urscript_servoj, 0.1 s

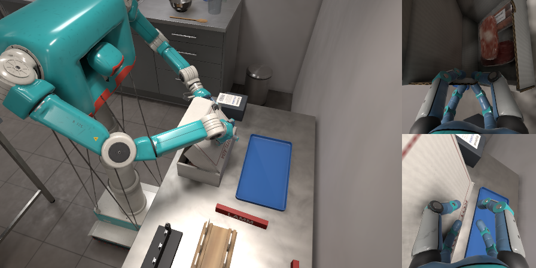R joints 49 8 -39 59 64 -58 57, 547 43 155, 17 65 -74, 93 -36 -10, 44, tips 0 -29 123, 28 0 123, 0 29 123, -29 0 123. L joints 9 37 -39 106 31 -26 70, 455 150 129, 66 -58 -48, -75 -56 -36, 16, tips 0 15 122, 16 0 123, 0 -14 121, -15 0 121. Torso joints 659. Base. Camera 641 -674 915, -19 66 -73, 96 27 0
servoj([0.8530, 0.1425, -0.6833, 1.0303, 1.1114, -1.0133, 0.9954]) # right
rq_move(166) # right
set_thumb([0.000, -0.029, 0.123]) # right
set_index([0.028, 0.000, 0.123]) # right
set_middle([0.000, 0.029, 0.123]) # right
set_ring([-0.029, 0.000, 0.123]) # right
servoj([0.1524, 0.6535, -0.6748, 1.8517, 0.5324, -0.4615, 1.2204]) # left
rq_move(223) # left
set_thumb([0.000, 0.015, 0.122]) # left
set_index([0.016, 0.000, 0.123]) # left
set_middle([0.000, -0.014, 0.121]) # left
set_ring([-0.015, 0.000, 0.121]) # left
set_torso([0.659])
set_base([0.000, 0.000, 0.0000])

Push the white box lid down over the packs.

servoj([0.8481, 0.1354, -0.6877, 1.0304, 1.1028, -1.0061, 1.0012]) # right
rq_move(165) # right
set_index([0.029, 0.000, 0.123]) # right
servoj([0.1555, 0.6581, -0.6797, 1.8464, 0.5454, -0.4497, 1.2180]) # left
rq_move(224) # left
set_index([0.012, 0.000, 0.122]) # left
set_ring([-0.013, 0.000, 0.121]) # left
set_base([0.000, 0.000, 0.0005])
